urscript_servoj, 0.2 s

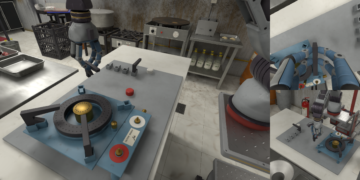R joints -16 37 77 0 66 127, 906 177 169, 0 0 -100, -36 -93 0, 8, tips 18 -12 146, 18 13 146, -18 12 146, -18 -12 146. Torso joints 400. Base. Camera 553 557 417, 31 -74 -59, -91 -41 4
servoj([-0.2777, 0.6376, 1.3505, -0.0003, 1.1516, 2.2121])
rq_move(238)
set_thumb([0.018, -0.012, 0.146])
set_index([0.018, 0.013, 0.146])
set_middle([-0.018, 0.012, 0.146])
set_ring([-0.018, -0.012, 0.146])
set_torso([0.400])
set_base([0.000, 0.000, 0.0000])

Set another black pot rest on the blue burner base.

servoj([-0.3345, 0.6782, 1.2657, 0.0041, 1.1953, 2.5728])
rq_move(255)
set_thumb([0.018, 0.005, 0.139])
set_index([0.018, -0.010, 0.134])
set_middle([-0.018, -0.012, 0.134])
set_ring([-0.018, 0.012, 0.134])
